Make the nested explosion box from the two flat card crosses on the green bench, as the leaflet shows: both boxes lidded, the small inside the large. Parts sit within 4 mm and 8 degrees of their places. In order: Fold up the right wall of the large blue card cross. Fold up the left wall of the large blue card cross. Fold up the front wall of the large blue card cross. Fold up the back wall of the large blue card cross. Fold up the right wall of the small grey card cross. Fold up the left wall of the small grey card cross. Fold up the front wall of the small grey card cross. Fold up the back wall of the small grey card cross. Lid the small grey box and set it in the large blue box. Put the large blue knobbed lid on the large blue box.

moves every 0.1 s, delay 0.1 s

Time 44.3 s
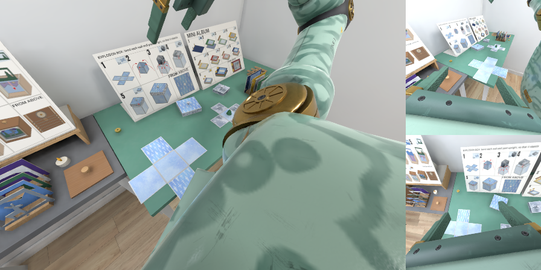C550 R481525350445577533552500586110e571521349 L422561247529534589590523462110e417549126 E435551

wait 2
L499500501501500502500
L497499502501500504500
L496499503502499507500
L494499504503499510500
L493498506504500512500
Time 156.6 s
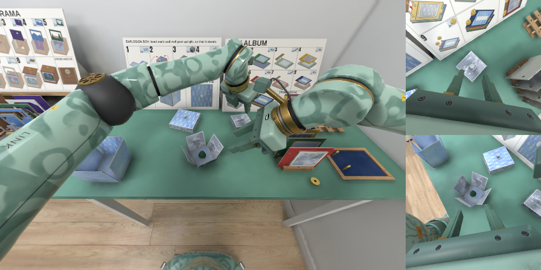C548 R522575310443579524538500592050e622543277 L540582356533589530567500426042e459538304 E500549

L499500501
hold
hold
hold
L501506502
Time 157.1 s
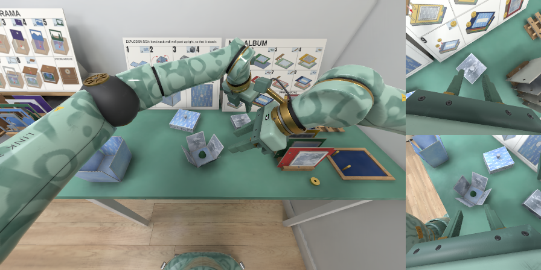C548 R522575310443579524538500592050e622543277 L540583357533589531567501426042e459538304 E500549

L503515505
L506525507
L507531509500500500493
L507529508
L506523506
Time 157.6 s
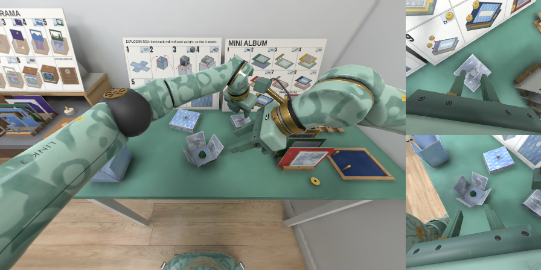C548 R522575310443579524538500592050e622543277 L543596361533589530567500426035e466545301 E500549

L504515504
L502508502
L501503501
hold
hold
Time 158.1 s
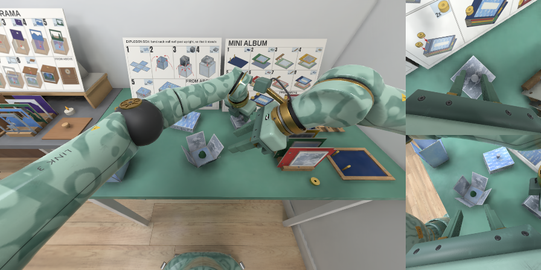C548 R522575310443579524538500592050e622543277 L544600362533589531567500426035e470548300 E500549

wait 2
L499499500500500500465
hold
L500499499
hold
L500498499
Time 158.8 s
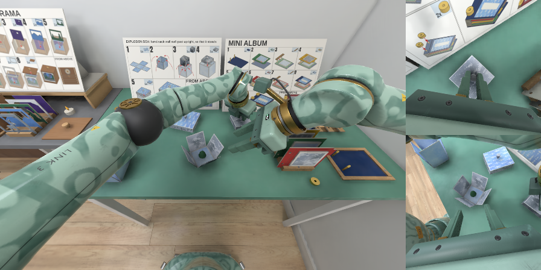C548 R522575310443579524538500592050e622543277 L544600362533589531567500426015e469548300 E500549

L500495500
L500492500
L500490499
L500489499
L500491500
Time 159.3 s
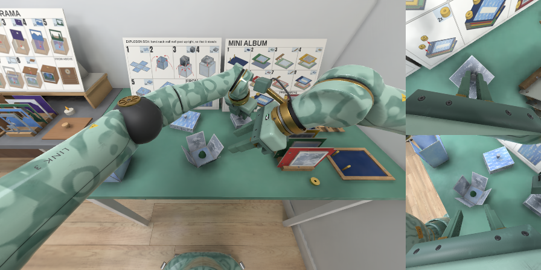C548 R522575310443579524538500592050e622543277 L544597362533589531567501426015e469545300 E500549

L500494499
L500497499
hold
hold
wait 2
L495494496499499498500
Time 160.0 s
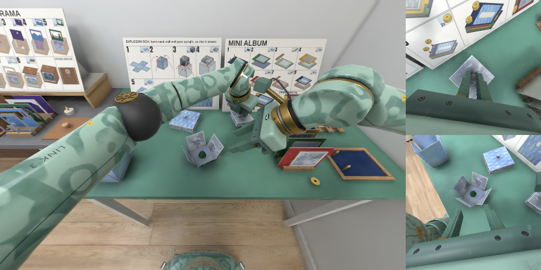C548 R522575310443579524538500592050e622543277 L544595362533589531567500426015e469545300 E500549

L488487492499498497500
L478479486498498496500
L470473480496497494500
L465473477495496492500
L461477475495496492500
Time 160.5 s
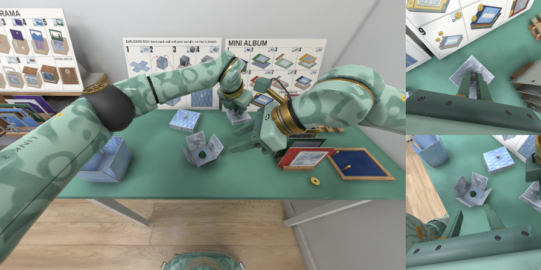C548 R522575310443579524538500592050e622543277 L534585355539587530570492429015e445542306 E500549

L459484472495496491500
L457490470495495491500
L455494470494495491500
L455496471494495490500
L455497470494495490500
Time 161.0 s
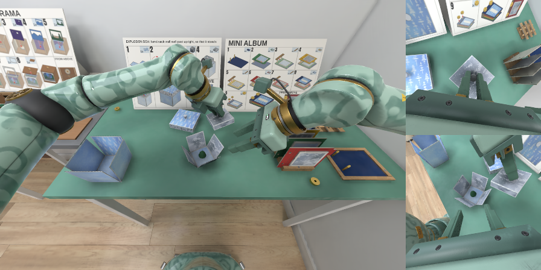C548 R522575310443579524538500592050e622543277 L511579340552581526573474438015e412547300 E500549

R499502500 L455497470494495491500
R498511501501499501500 L458498472495496492500
R497522502501498503500 L461500474495496492500
R497533503501497504500 L470501480496497494500
R497537503501497504500 L481502487498498496500
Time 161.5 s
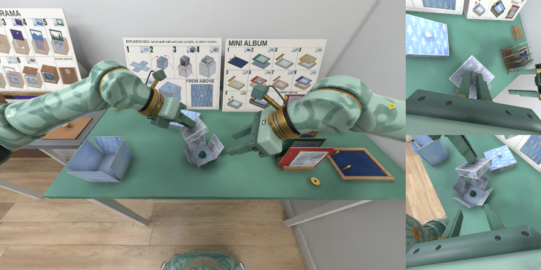C548 R521582311441577523536500593050e623549275 L489578326562574525573456447015e388553284 E500549

R498532502501498503500 L491502493
R499520501501499502500 L498500498499500499500
R500509500
R500502500
L499500499
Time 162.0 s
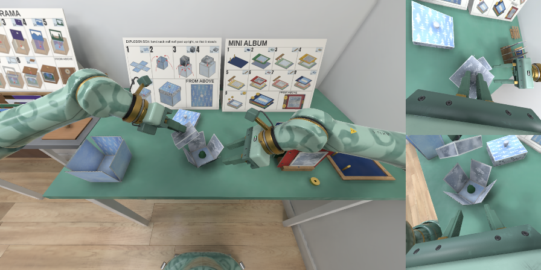C548 R521595312437574522533500594050e623554274 L486578323564573524572453449015e385554281 E500549

hold
hold
hold
R500500500 L501502500
R499501500500500501500 L501504500
R497502500e500499501 L501508500
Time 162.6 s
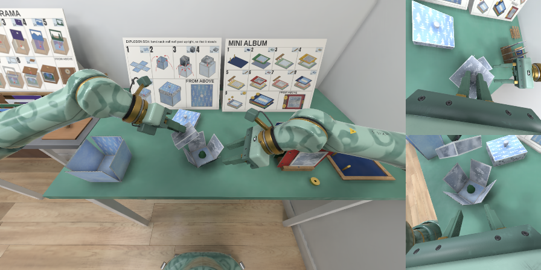C548 R521595312437574522533500594050e623555274 L486579323564573524572453449015e386555281 E500549

R496503501501500501500 L501511499
R495503501501500502500 L501511499501499501500
R495503501501500502500 L503510499
R494501502 L505507499501500501500
R492500502500500501500 L507503498501500502500
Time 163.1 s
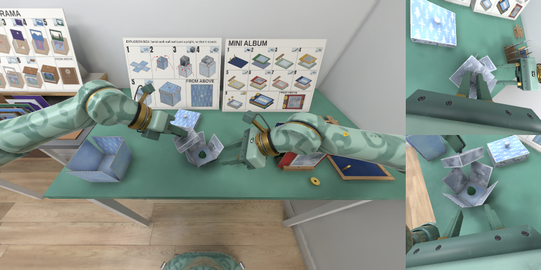C548 R518597313435572523533500594050e621556275 L487585323563573525573454449015e386557281 E500549

R491498503500500501500 L508500497501500503500
R491497503501500501500 L510498496501500503500
R491497502501500501500 L510497495501500503500
R492498502 L510497496501500503500
R492498503500500501500 L510497496501500503500
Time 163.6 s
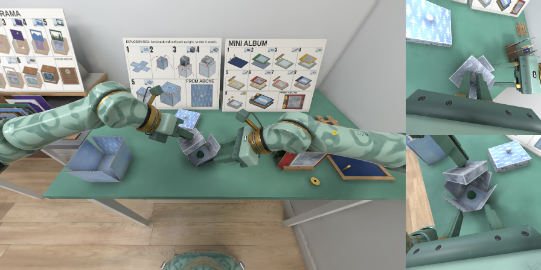C548 R513596315434571524533500594050e618557279 L491585322559576526575459448015e391556286 E500549

R492497503 L510497496501500503500
R491498502500500501500 L510498496501500503500
R491498502501500501500 L510498496501500503500
R494498502 L509499496501500503500
R495498501 L507499497502500504500
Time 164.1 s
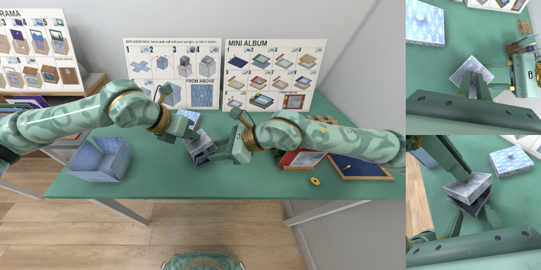C548 R509595316433570524533500594050e615558282 L497584320555579528577465448015e397554291 E500549

R497499501 L505501497502500506500
R499500500 L504502498502500507500
R501500499500500501500 L504502498503500508500
R501501499 L503503498503500509500
R501501499 L503503498503500509500
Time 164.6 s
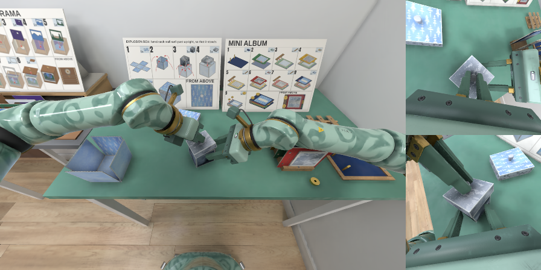C548 R508595317432569524533500594050e614559282 L499585319545584532581477446015e404548296 E500549

R502502499 L503503499503500508500
L502502499502500506500
R501501499 L501501499501500504500
L500500499501500502500
R500500499
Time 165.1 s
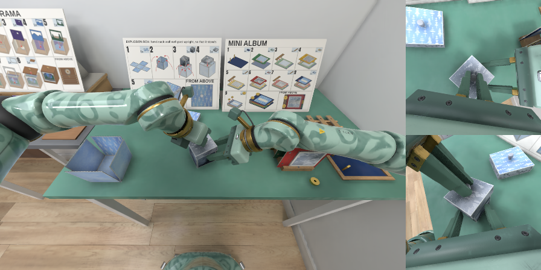C548 R509596316432569524533500594050e615559281 L500586319535587535583489445015e409545299 E500549

hold
hold
hold
R502500499
R504500498
R508500497500500499500 L500500499500500501500
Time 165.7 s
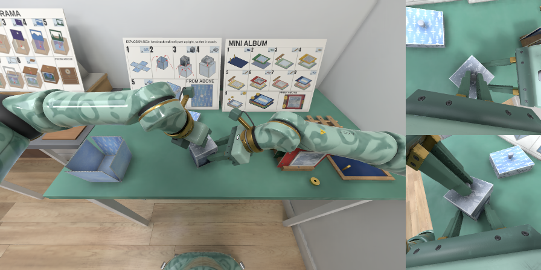C548 R509596316432569524533500594050e616559280 L500586319534587535583489445015e409545299 E500549

R513499495 L500501499501500502500
R519494492499500497500 L501501499501500504500
R524489491498500494500 L501501499502500505500
R522487492498500493500 L501501500502500505500
R516488494498500494500 L501501499501500504500
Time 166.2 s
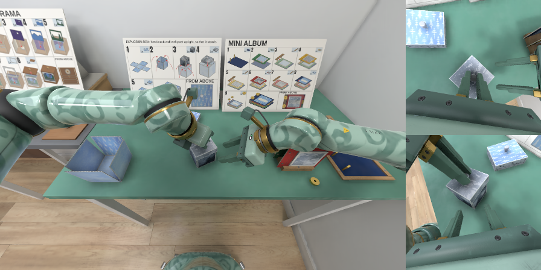C548 R520592312437575523534500594050e622553275 L501587318528588537583496445015e413542301 E500549

R508493496 L500499499
L500496499501500501500
L500490499
L500486499
L500486499
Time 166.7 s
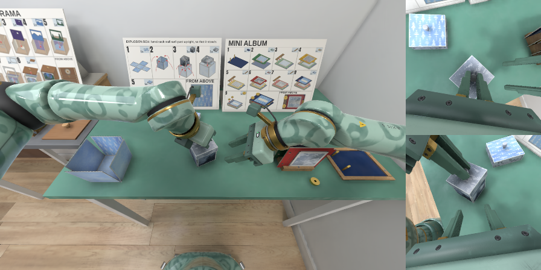C548 R522591312439577522534500594050e623551274 L501584318526589538584499445015e414538301 E500549

L500489500
R500499500 L500493500
hold
hold
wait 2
L495493499500501500500
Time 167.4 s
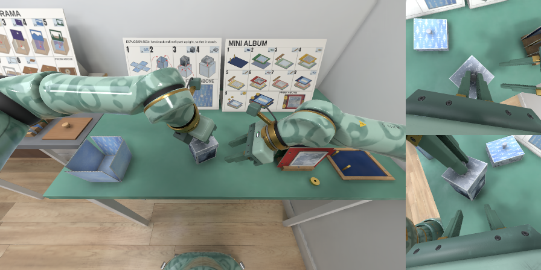C548 R522591312439577522534500594050e623551274 L501581318526589538584499445015e414537301 E500549

L489485498500502500500
L480474496500504500500
L473465495500505500500
L468461494500505501500
L466462494500506501500
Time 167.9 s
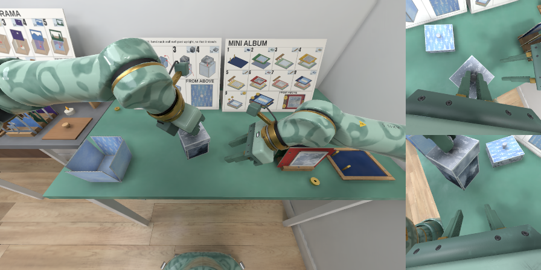C548 R522591312439576522533500594050e623551274 L491568317529588537580499440015e402529295 E500549

L461469493499507500500
L456479492499508500500
L452490492500508501500
L448496492500509501500
L447499491500510500500
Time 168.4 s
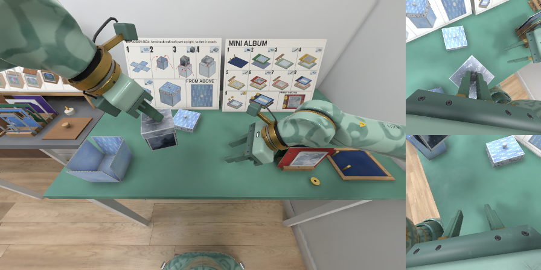C548 R522591312439576522533500594050e623551274 L468556313533589532571499429015e380529276 E500549

L447500491500509500500
L446501491499509501500
L447502491499509501500
L451502492500509501500
L455501493500508501500
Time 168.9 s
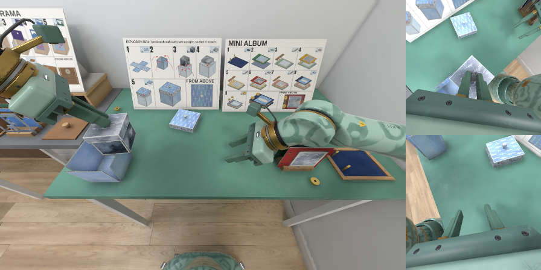C548 R522591312439576522533500594050e623551274 L439556309539588526557499418015e365535249 E500549

L466501494499506501500
L478501496499504500500
L489501498
hold
hold
